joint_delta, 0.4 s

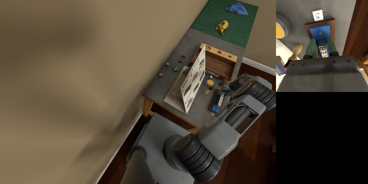R joints 19 70 59 0 52 -17, 619 -187 50, -1 0 -100, -3 -100 0, 32. Torso joints 585. Base. Head 31 65. Camera -8 198 791, 36 22 -90, 52 -86 0

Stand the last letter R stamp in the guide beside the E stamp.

R503427566500507497500 B500500500
